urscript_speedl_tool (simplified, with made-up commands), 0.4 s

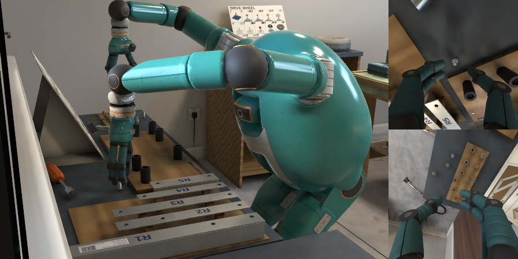R -254 353 1719, 0 100 0, -70 0 -71, 32, tips 0 -28 146, 12 20 147, -12 20 147. L -171 466 1104, -4 100 -3, 14 4 99, 42, tips 0 36 146, 12 -23 147, -12 -23 147. Base. Camera 504, 0 30 95, 100 -1 0

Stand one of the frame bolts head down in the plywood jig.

right: speedl(in_tool([-0.027, -0.001, 0.029, 0.00, 0.01, 0.10]), a=5)
right: rq_move(219)
right: set_thumb([0.000, 0.016, -0.004])
right: set_index([0.000, -0.010, -0.004])
right: set_middle([0.000, -0.010, -0.004])
left: speedl(in_tool([0.000, 0.000, 0.000, 0.00, 0.00, 0.00]), a=5)
left: rq_move(204)
left: set_thumb([0.000, -0.021, -0.006])
left: set_index([0.000, 0.018, -0.005])
left: set_middle([0.000, 0.017, -0.005])
set_base([0.000, 0.000, 0.000])
